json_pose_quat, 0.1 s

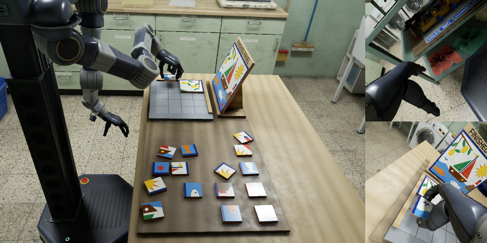R 394 252 892, 0 0 -100, 100 0 0, 51, tips 15 14 124, 23 79 126, 6 79 125, -10 43 56, -22 42 50. L 105 290 505, 0 0 -100, -100 0 0, 96, tips 15 12 123, 21 -106 124, 4 -106 125, -13 -107 122, -28 -104 102. Base. Camera 363 -1002 1541, 7 81 -59, 100 -5 5
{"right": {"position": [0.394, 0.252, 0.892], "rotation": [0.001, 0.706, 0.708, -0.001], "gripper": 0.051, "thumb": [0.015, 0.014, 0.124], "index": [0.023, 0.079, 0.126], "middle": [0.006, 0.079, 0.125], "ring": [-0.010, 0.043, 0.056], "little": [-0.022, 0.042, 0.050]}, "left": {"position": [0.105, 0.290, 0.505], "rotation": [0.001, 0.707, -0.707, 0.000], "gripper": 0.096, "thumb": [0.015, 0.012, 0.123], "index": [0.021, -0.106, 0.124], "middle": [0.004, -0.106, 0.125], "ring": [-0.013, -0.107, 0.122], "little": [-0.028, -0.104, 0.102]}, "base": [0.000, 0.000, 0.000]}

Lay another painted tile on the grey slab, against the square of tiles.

{"right": {"gripper": 0.036, "thumb": [0.017, 0.026, 0.123], "index": [0.023, 0.073, 0.125], "middle": [0.005, 0.073, 0.124], "ring": [-0.010, 0.042, 0.056], "little": [-0.021, 0.041, 0.051]}, "left": {"position": [0.104, 0.290, 0.505], "rotation": [0.001, 0.707, -0.707, -0.001]}}
